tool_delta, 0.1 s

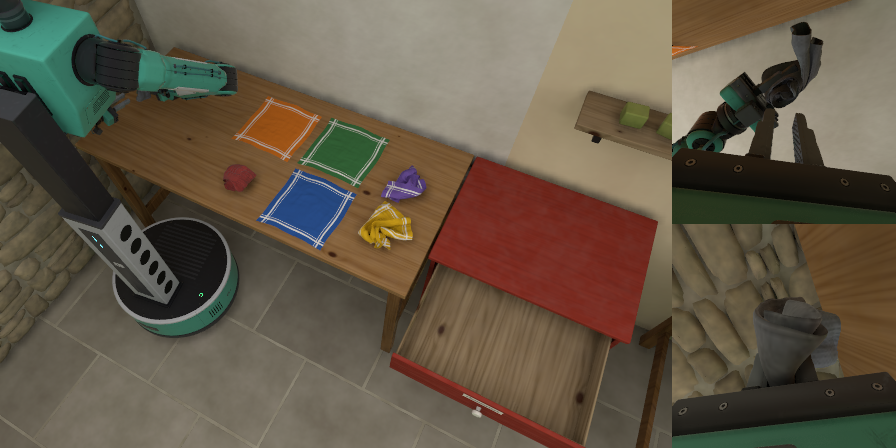R -842 1423 1572, -77 34 55, 17 93 -33, 18. L -903 1394 1457, 61 13 78, -68 -41 61, 20. Base. Camera 2385, -3 85 52, 100 4 0

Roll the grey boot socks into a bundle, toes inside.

R500500500500500500498 L500500499500500499500 B500500500
